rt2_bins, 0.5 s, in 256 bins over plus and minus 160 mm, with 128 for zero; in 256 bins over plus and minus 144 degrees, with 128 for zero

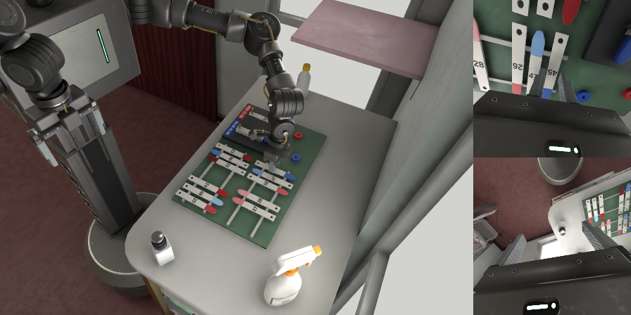R 340 -160 404, 0 0 -100, 0 100 0, 110. L 574 324 44, 0 0 -100, -18 98 0, 26. Base. Camera 908 -328 952, -39 51 -77, 78 63 2

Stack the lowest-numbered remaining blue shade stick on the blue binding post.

0 128 128 128 128 128 128 0 128 128 118 128 128 128 194 128 128 128
